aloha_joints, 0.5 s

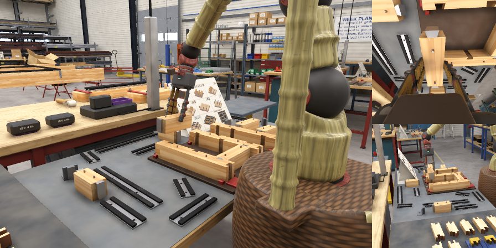R joints 7 16 32 83 21 58 57, 607 15 172, -7 32 -94, -97 -23 0, 49. Torso joints 208. Base. Camera -278 592 436, 78 -56 -27, -58 -82 0
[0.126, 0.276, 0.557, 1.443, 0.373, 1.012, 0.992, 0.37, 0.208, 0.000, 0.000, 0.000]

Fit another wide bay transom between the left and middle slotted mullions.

[0.200, 0.295, 0.584, 1.453, 0.365, 0.978, 0.910, 0.28, 0.208, 0.000, 0.000, 0.000]
